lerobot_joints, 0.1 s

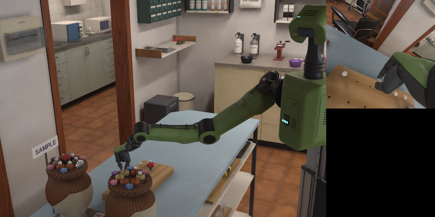R joints 35 32 58 -70 46, 598 -523 902, 0 0 -100, 51 -86 0, 3, tips 15 32 124, 17 56 125, 7 44 70, -10 40 61. Torso joints 762. Base. Camera 979 1012 1734, -33 -88 -33, -93 36 -3
{"j1.pos": 35.5, "j2.pos": 31.9, "j3.pos": 58.3, "j4.pos": -70.5, "j5.pos": 45.6, "grip.pos": 3, "thumb_x.pos": 15.2, "thumb_y.pos": 32.1, "thumb_z.pos": 123.8, "index_x.pos": 16.8, "index_y.pos": 55.5, "index_z.pos": 125.5, "middle_x.pos": 6.7, "middle_y.pos": 44.0, "middle_z.pos": 69.6, "ring_x.pos": -9.8, "ring_y.pos": 40.5, "ring_z.pos": 61.2, "t1.pos": 761.6, "forward.pos": 0.0, "left.pos": 0.0, "turn_left.pos": 0.0}

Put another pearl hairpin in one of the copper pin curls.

{"j1.pos": 38.3, "j2.pos": 31.3, "j3.pos": 65.8, "j4.pos": -80.2, "j5.pos": 43.6, "grip.pos": 0, "thumb_x.pos": 16.0, "thumb_y.pos": 42.9, "thumb_z.pos": 120.6, "index_x.pos": 17.9, "index_y.pos": 44.1, "index_z.pos": 121.3, "middle_x.pos": 6.7, "middle_y.pos": 43.9, "middle_z.pos": 67.6, "ring_x.pos": -9.8, "ring_y.pos": 40.4, "ring_z.pos": 59.4, "t1.pos": 761.6, "forward.pos": 0.0, "left.pos": 0.0, "turn_left.pos": 0.0}
